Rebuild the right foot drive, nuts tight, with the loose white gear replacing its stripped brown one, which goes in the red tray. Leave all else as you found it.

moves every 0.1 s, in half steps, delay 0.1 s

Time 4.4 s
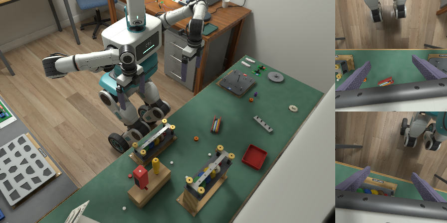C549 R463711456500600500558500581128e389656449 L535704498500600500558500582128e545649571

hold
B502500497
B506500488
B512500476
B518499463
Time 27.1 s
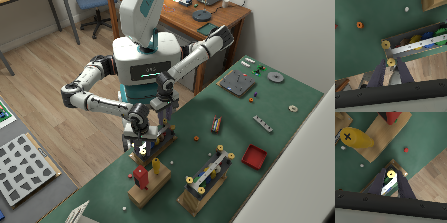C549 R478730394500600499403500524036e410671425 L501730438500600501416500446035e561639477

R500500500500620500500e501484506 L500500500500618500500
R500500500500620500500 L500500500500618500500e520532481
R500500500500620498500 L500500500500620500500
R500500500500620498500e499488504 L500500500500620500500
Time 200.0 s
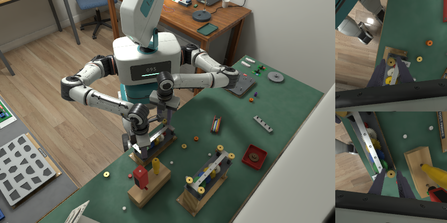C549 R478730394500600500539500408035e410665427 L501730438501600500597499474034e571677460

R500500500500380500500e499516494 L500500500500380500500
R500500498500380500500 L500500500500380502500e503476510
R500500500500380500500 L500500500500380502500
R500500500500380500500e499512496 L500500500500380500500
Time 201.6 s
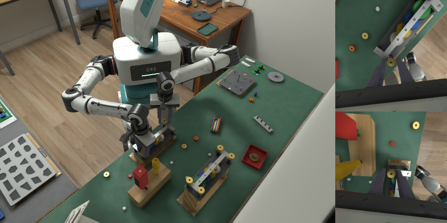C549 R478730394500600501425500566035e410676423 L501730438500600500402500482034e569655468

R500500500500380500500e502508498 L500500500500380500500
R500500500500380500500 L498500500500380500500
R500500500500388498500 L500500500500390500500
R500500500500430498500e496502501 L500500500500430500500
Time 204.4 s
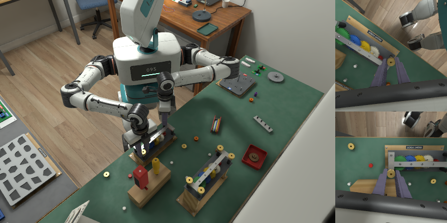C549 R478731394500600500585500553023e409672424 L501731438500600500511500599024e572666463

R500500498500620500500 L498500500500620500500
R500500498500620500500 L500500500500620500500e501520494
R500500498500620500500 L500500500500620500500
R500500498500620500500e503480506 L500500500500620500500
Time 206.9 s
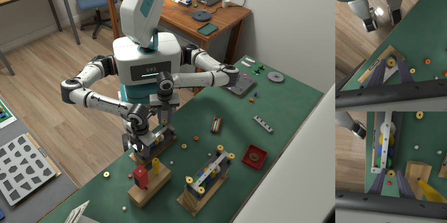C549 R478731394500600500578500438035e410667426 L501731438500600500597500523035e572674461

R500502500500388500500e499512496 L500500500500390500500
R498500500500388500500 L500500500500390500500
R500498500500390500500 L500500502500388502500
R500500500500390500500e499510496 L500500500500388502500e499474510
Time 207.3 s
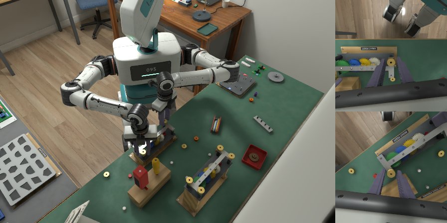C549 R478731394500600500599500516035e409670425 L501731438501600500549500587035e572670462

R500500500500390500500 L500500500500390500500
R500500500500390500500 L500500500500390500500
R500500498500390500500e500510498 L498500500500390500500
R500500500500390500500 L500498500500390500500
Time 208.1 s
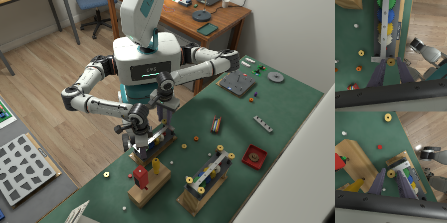C549 R478731394500600500476500597035e409675423 L501731438500600500409500541035e570658467

R500500500500388500500e502508498 L500500500500390500500
R500500500500388500500 L500500500500390500500
R500498500500390500500 L500500500498390500500
R500500500500390500500e502506500 L500500500500390500500e485464520
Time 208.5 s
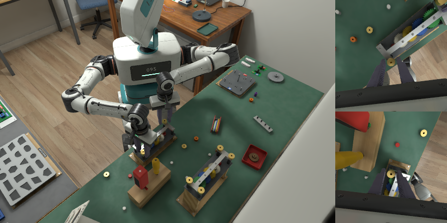C549 R478731394500600500412500547035e410677423 L501731438500600500408500461035e568652469

R500500500500390500500 L500500500500390500500
R500500500500390500500 L500498500500390500500
R500500500500390500500e502506498 L500500500500390500500
R500500500500396500500 L500500500500398500500
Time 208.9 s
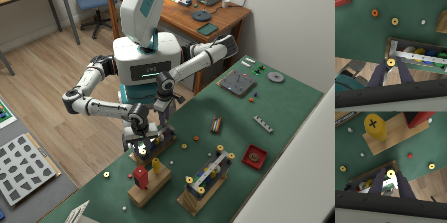C549 R478731394500600500405500467035e410679422 L501731438500600500467500406035e565645474

R500500500500436500500 L500500500500436500500
R500502500500478500500 L500500500500476500500
hold
hold
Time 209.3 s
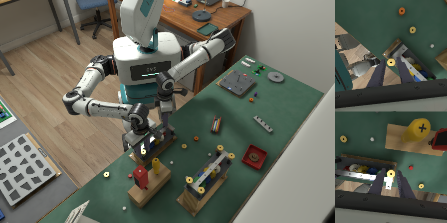C549 R478731394500600500432500426035e410680422 L501731438500600500516500401035e561640476

R500500500500502500465 L500500500500504500465
R500500500500504500500 L500500500500506500500
R500500500500508500500 L500500500500508500500
R500498500500512500500 L500500500500512500500
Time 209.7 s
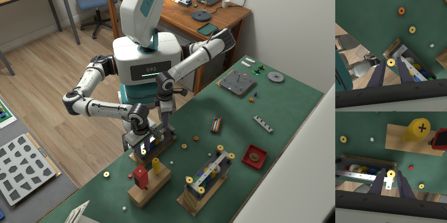C549 R478731394500600500431500427035e410680422 L501731438500600500514500401035e562640476

R500498500500526500500 L500500500500526500500
R500500500500546500500e498492502 L500500500500546500500
R500500500500574500500 L500500500500574500500
R500500500500598500500 L500500500500598500500
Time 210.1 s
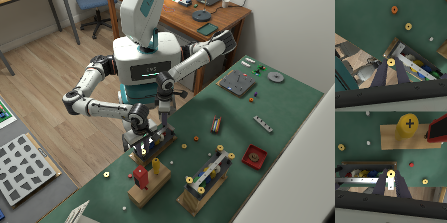C549 R478731394500600500418500443024e410679422 L501731438500600500494500400023e563642475

R500500500500608500500e498490502 L500500500500608500500
R500500500500610500500 L500500500500610500500
R500500498500610500500 L500500500500610500500
R500500498500610500500e500490502 L500500500500610500500
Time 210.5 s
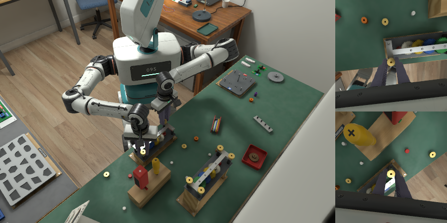C549 R478731394500600500401500516024e410677423 L501731438500600500426500433023e567650471

R500500500500610500500 L500500500500610500500
R500500500500612500500 L500500500500610500500e509526489
R500500500500612500500 L500500500500610500500
R500500500500610500500e500488502 L500500500500610500500
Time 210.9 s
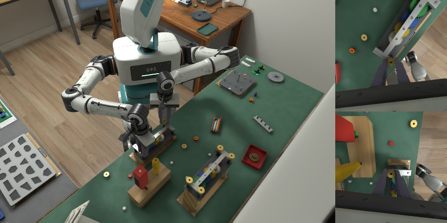C549 R478731394500600500445500584024e409676423 L501731438500600500400500509023e570656468

R500500500500610500500 L500500500500610500500
R500500500500610500500 L500500500500612500500
R500500500500610500500e501486504 L500500500500612500500
R500500500500610500500 L500500500500610500500
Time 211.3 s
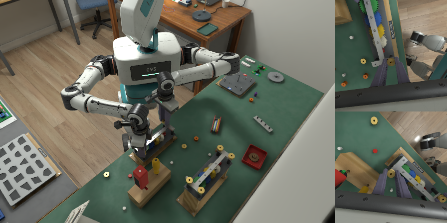C549 R478731394500600500524500597024e409674423 L501731438500600500440500580023e572663465

R500500500500612500500 L500500500500610500500e501520492
R500500500500612500500 L500500500500610498500
R500500500500610500500 L500500500500610498500
R500500500500610500500e503486504 L500500500500610500500
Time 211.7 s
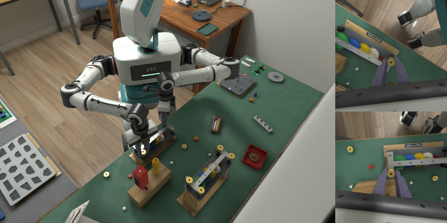C549 R478731394500600500588500547024e409672424 L501731438500600500518500598023e572668463

R500500500500610500500 L500500500500612500500
R500500500500612500500e503482506 L500500500500612500500
R500500500502614500500 L498500502500614500500
R500500500502612500500 L500500502500614500500
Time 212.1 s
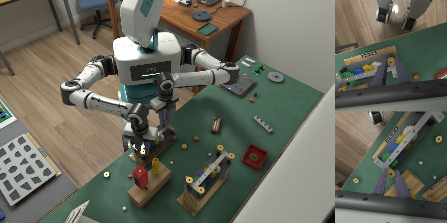C549 R478731394500600500595500468024e409668425 L501731438500600500584500555024e572673461

R500500500500612500500e503484506 L500500500500612500500e497514494
R500500500500614500500 L500500500500612500500
R500500500500612500500 L500502500500614500500
R500500500500606500500e503484506 L500502500500604500500
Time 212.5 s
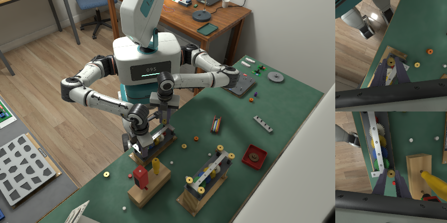C549 R478731394500600500541500409024e410665426 L501731438500600500597500475024e572677460

R500500500500568500500 L500502500500568500500
L500500500498526500500
R500500500500506500500
hold
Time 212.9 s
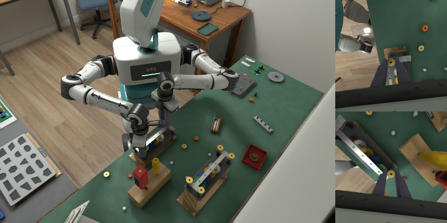C549 R478731394500600500493500400024e410663427 L501731438500600500572500431023e571680459

hold
L500500500500508500500
L500500500500514500500
hold
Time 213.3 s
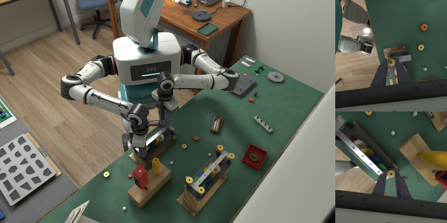C549 R478731394500600500492500400023e410663427 L501731438500600500570500428023e572680459

L500500500500504500500
hold
hold
R500500500500502500515 L500500500500502500515
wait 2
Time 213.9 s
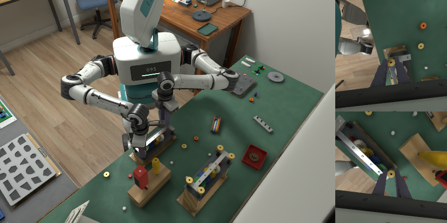C549 R478731394500600500492500400023e410663427 L501731438500600500568500427023e572680459

hold
hold
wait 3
R500492500 L500494500
R500476500500496500500 L500480500500498500500e499478504
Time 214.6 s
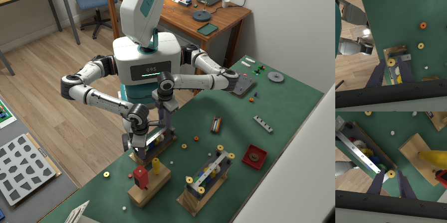C549 R478731394500600500491500400038e410663427 L501731438500600500567500426038e572680459

R489464495500474500500 L507466495500472500500e502450514
R470458490500436500500 L520458483500428500500e509444521
R447470481500410500500 L540466466500400500500e517462522
R421494470500402500500 L560484450500392500500e525482521
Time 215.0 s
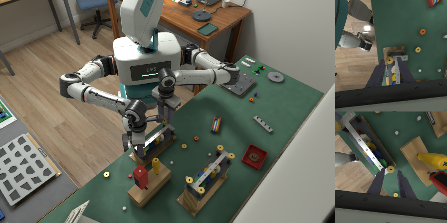C549 R475724393500600500514500401038e408662428 L503724437500600500584500446038e572672462

R409518466500400500500 L570502438500390500500e531496520
R407534466500400500500 L574512436500390500500e526500517
R413544471500400502500 L567526443500390500500e522506513
R422548472500400502500 L552546455500390500500e519512509
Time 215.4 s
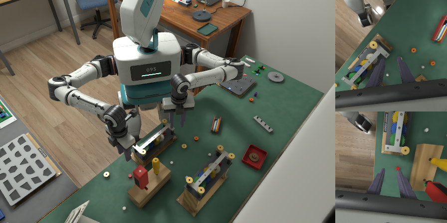C549 R457726386501600500577499437038e395668429 L517723424500600500597500524038e578670466

R430548475500398500500 L534560469500392500500
R439544478500398500500 L518564483500392500500
R451540482498400502500e475522507 L507558495498390500500
R466538486498400502500e484516504 L502552500498390498500
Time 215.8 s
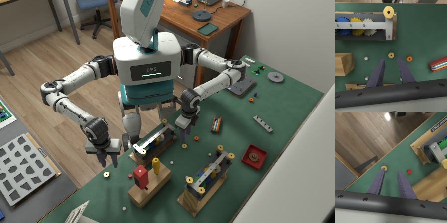C549 R441737380501600501600499507038e385676431 L526735417500600501548499588038e581674467

R479536493500400500500e488518502 L500542500500390500500
R490534497500400500500e492518501 L498532498500390500500e501514496
R496522499500422500500 L500520500500414500500e502512498
R500508500500462500500 L500508502500458500500e502502502
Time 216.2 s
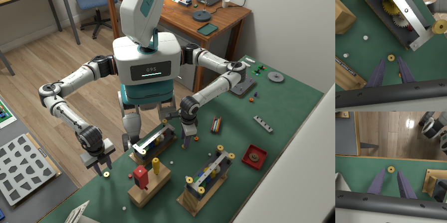C549 R436745379500600500568500573038e382680431 L526745417500600500468500595038e582676467

hold
R500500500
hold
R500506500 L500506500
R500518502 L500518500
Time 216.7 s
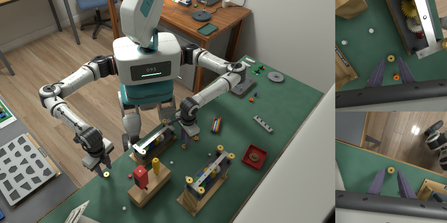C549 R436746378500600500555500583038e382681431 L526746417500600500451500587038e582676467

R500528502 L500530500
R500532500 L498534500
R500530500 L500530500
R500524500 L500524500
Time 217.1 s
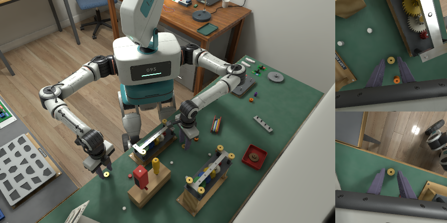C549 R436751379500600500556500583038e382683431 L526751417500600500451500587038e582679466

R500514500 L500514498
R500506500
hold
hold
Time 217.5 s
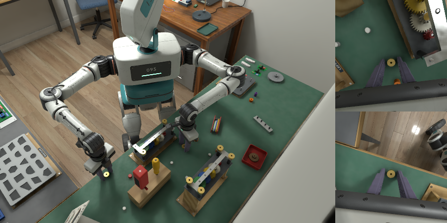C549 R436754379500600500556500583038e382685431 L526754417500600500451500587038e582681466

R500500500500500500462 L500500502500500500462
hold
L502500500
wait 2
R500498500 L500498500
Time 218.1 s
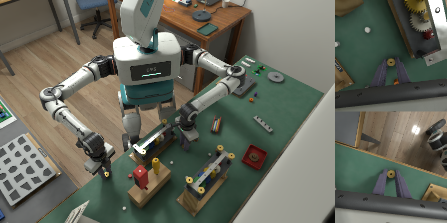C549 R436754379500600500556500583024e382685431 L526755417500600500451500587024e582681466

R500486500 L500484500
R502468500498494500500 L500468500500494500500
R504450501498468500500 L500452500500468500500
R507440505500438500500e506472501 L500440500500438500500
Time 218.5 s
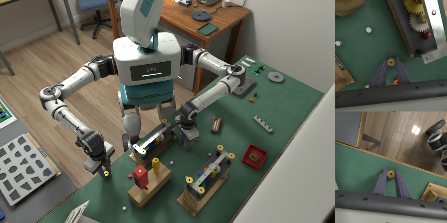C549 R436751379500600500554500584024e382683431 L526751417500600500450500586023e582679466

R520432513502412500500 L498426500500412500500
R534430526500398500500 L496418503500396500500
R547436536500390500500 L491418507500388500500e488444514
R556444543500388500500 L484426514500386500500e484442514
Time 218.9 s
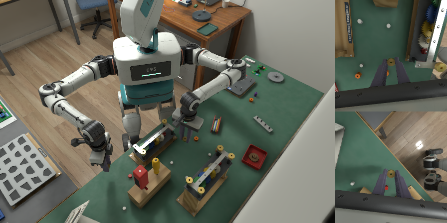C549 R440737382500600500497500600024e383678431 L526736417500600500409500542023e581671468

R561452546500388502500 L471444522500386500500e480448513
R561456546500388500500 L460462532500388500500e479456511
R558466543502388500500 L458482534500388500500e479460509
R554476539502390500500 L458494532500386500500e479462509
